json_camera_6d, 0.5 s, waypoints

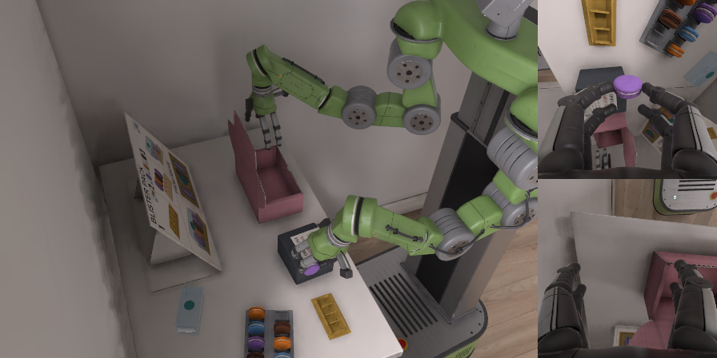R -19 -154 1656, 0 69 72, 45 65 -62, 126, tips 18 -74 147, 18 74 147, -18 74 147, -18 -74 147. L 98 193 1264, -34 47 82, -88 14 -44, 37, tips 18 27 147, 18 -27 147, -18 -24 146, -18 24 147. Base. Camera 1192, 0 -69 -72
{"right": {"position": [-0.019, -0.154, 1.656], "rotation": [0.894, -0.326, 0.308, 0.449, 0.646, -0.618], "gripper": 0.126, "thumb": [0.018, -0.074, 0.147], "index": [0.018, 0.074, 0.147], "middle": [-0.018, 0.074, 0.147], "ring": [-0.018, -0.074, 0.147]}, "left": {"position": [0.098, 0.193, 1.264], "rotation": [0.326, 0.871, -0.369, -0.884, 0.142, -0.445], "gripper": 0.037, "thumb": [0.018, 0.027, 0.147], "index": [0.018, -0.027, 0.147], "middle": [-0.018, -0.024, 0.146], "ring": [-0.018, 0.024, 0.147]}, "base": [0.000, 0.000, 0.000]}

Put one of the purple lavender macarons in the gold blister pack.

{"right": {"position": [-0.019, -0.153, 1.655], "rotation": [0.894, -0.326, 0.309, 0.449, 0.647, -0.617], "gripper": 0.126, "thumb": [0.018, -0.074, 0.147], "index": [0.018, 0.074, 0.147], "middle": [-0.018, 0.074, 0.147], "ring": [-0.018, -0.074, 0.147]}, "left": {"position": [0.135, 0.245, 1.289], "rotation": [0.331, 0.826, -0.456, -0.940, 0.248, -0.232], "gripper": 0.034, "thumb": [0.018, 0.025, 0.146], "index": [0.018, -0.024, 0.147], "middle": [-0.018, -0.023, 0.146], "ring": [-0.018, 0.025, 0.147]}, "base": [0.000, 0.000, 0.000]}
